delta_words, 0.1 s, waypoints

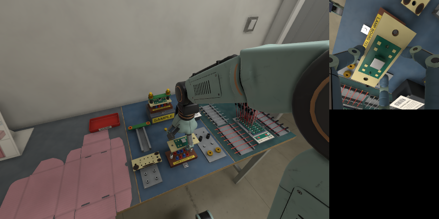R 77 486 348, 0 100 1, -35 -1 94, 65, tips 0 -44 147, 34 20 146, -34 20 146. Base. Camera 611, 0 66 75, 100 0 0

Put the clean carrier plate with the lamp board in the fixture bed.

R down 3 tipaway 0 close 15t500510499i497494499m503494499 B500500500
